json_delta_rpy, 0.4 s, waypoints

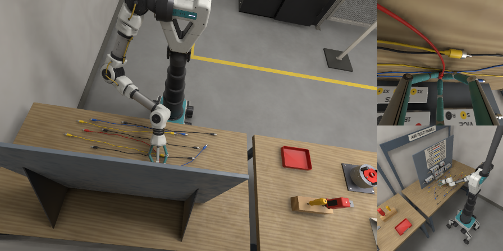R 622 -23 821, 72 10 -68, 23 90 37, 11, tips 0 -9 199, 4 10 197, -13 7 199. Base. Camera 911 23 1964, -45 7 -89, -10 99 13

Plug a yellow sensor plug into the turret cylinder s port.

{"arm": {"position": {"x": -5.5, "y": 4.5, "z": 15.0}, "rotation": {"roll": 0.1, "pitch": 0.1, "yaw": 7.0}, "thumb": {"thumb_x": 0.0, "thumb_y": 16.3, "thumb_z": -6.1}, "index": {"index_x": -8.8, "index_y": -21.6, "index_z": -7.6}, "middle": {"middle_x": -0.3, "middle_y": 0.6, "middle_z": 0.8}}, "base": {"forward": 0.3, "left": 0.5, "turn_left": 0.0}}
